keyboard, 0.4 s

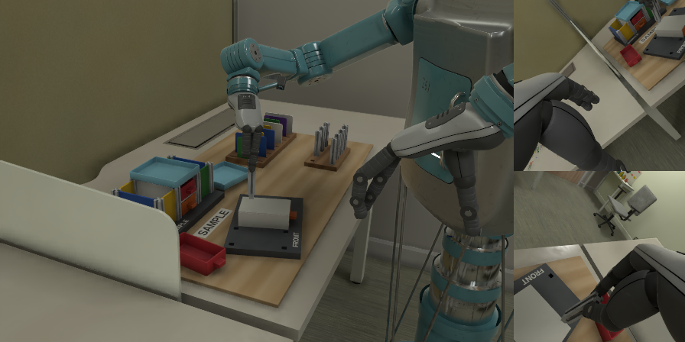R -4 366 871, 1 100 -9, 6 -10 -99, 1, tips 16 36 124, 16 58 126, 6 45 63. L 183 256 469, 1 100 0, 91 -1 -40, 96, tips 15 12 123, 21 -106 124, 4 -106 125. Base. Camera 1278, 1 40 92, 100 -2 0

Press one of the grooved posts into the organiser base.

R> a30 f30 s63 e9 x1
